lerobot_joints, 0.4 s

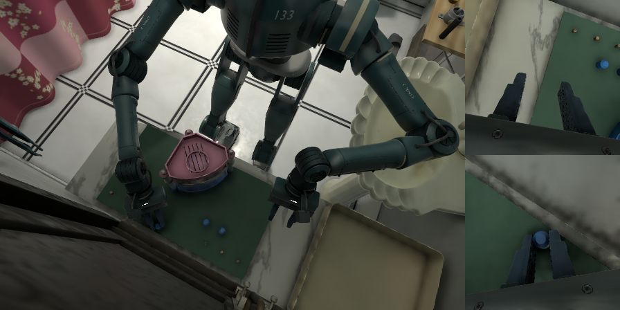R joints 64 16 -71 56 -109 49 -13, 658 -42 32, 41 43 -80, 73 -69 0, 18. L joints 71 62 -73 117 -122 80 60, 498 272 155, 47 4 -88, 9 -100 0, 40. Torso joints 371. Base. Camera 655 178 899, -33 -13 -94, -45 89 3
{"right_j1.pos": 63.5, "right_j2.pos": 16.1, "right_j3.pos": -71.0, "right_j4.pos": 56.0, "right_j5.pos": -109.3, "right_j6.pos": 48.6, "right_j7.pos": -13.1, "right_grip.pos": 16, "left_j1.pos": 71.4, "left_j2.pos": 61.7, "left_j3.pos": -73.3, "left_j4.pos": 117.0, "left_j5.pos": -121.8, "left_j6.pos": 79.7, "left_j7.pos": 60.5, "left_grip.pos": 37, "t1.pos": 371.1, "forward.pos": 0.0, "left.pos": 0.0, "turn_left.pos": 0.0}

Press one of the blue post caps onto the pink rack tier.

{"right_j1.pos": 67.9, "right_j2.pos": 24.3, "right_j3.pos": -69.3, "right_j4.pos": 68.4, "right_j5.pos": -107.9, "right_j6.pos": 56.1, "right_j7.pos": -8.2, "right_grip.pos": 0, "left_j1.pos": 71.4, "left_j2.pos": 61.7, "left_j3.pos": -73.3, "left_j4.pos": 117.0, "left_j5.pos": -121.8, "left_j6.pos": 79.7, "left_j7.pos": 60.5, "left_grip.pos": 37, "t1.pos": 371.1, "forward.pos": -0.2, "left.pos": 0.0, "turn_left.pos": 0.0}
